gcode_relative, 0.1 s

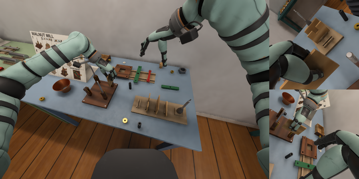R 458 -68 321, 1 0 -100, 64 77 1, 81, tips 13 -10 103, 18 89 104, 3 90 105. L 517 137 154, 1 -1 -100, 25 97 -1, 2, tips 13 -35 104, 18 -49 105, 3 -48 104. Base. Head 0 43. Camera 165 0 518, 60 0 -80, 0 -100 0

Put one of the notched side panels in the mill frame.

T2 G91 G1 X5.3 Y20.1 Z11.4 A0.0 B0.0 C0.0 S0.0
